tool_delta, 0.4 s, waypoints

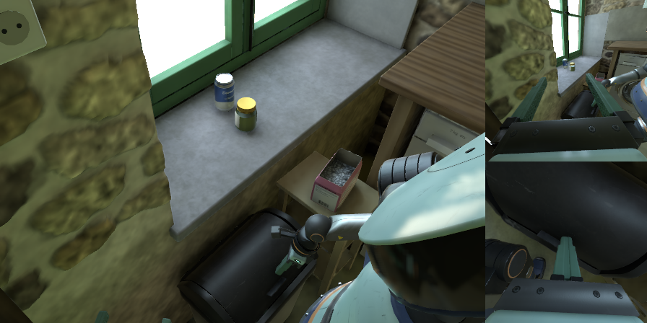R 125 1051 551, -33 94 1, 29 9 95, 0. L -140 573 215, 13 7 99, 99 -5 -13, 80. Camera 1500, 1 74 68, 100 -2 0

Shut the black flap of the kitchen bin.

R515498464500500500540 L500500500
